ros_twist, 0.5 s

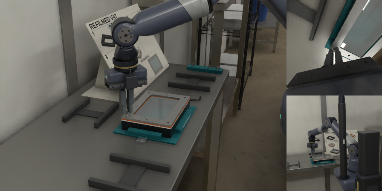R 598 297 931, 0 0 -100, -72 -69 0, 8. Base. Camera 220 1150 1382, 33 -85 -40, -94 -35 -1

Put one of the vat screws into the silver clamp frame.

twist: {linear: {x: 0.001, y: 0.001, z: -0.019}, angular: {x: 0.00, y: 0.00, z: 0.00}}
gripper: {position: 0.000}
cmd_vel: {linear: {x: 0.000, y: 0.000}, angular: {z: 0.000}}
